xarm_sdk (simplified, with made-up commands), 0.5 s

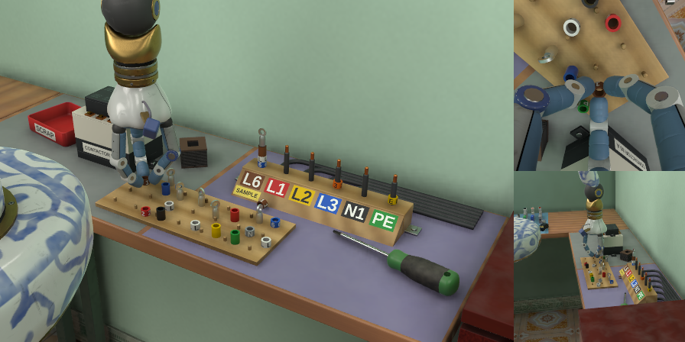R 432 128 755, 0 0 -100, -46 89 0, 11, tips 0 -14 146, 12 7 147, -12 6 147. Base. Camera -151 -544 1243, 69 54 -48, 62 -78 1
arm.set_servo_cartesian([431.8, 127.7, 755.4, 179.9, -0.1, -152.3])
arm.set_gripper_position(64)
arm.move_thumb(0.0, -13.6, 146.4)
arm.move_index(11.8, 6.5, 146.6)
arm.move_middle(-11.5, 6.1, 146.7)
base.move(0.0, 0.0, 0.0)

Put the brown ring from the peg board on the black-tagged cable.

arm.set_servo_cartesian([475.3, 52.3, 790.4, 180.1, 0.0, -170.8])
arm.set_gripper_position(49)
arm.move_thumb(0.0, -12.6, 146.3)
arm.move_index(10.7, 5.7, 146.4)
arm.move_middle(-10.3, 5.9, 146.5)
base.move(0.2, 0.0, 0.0)
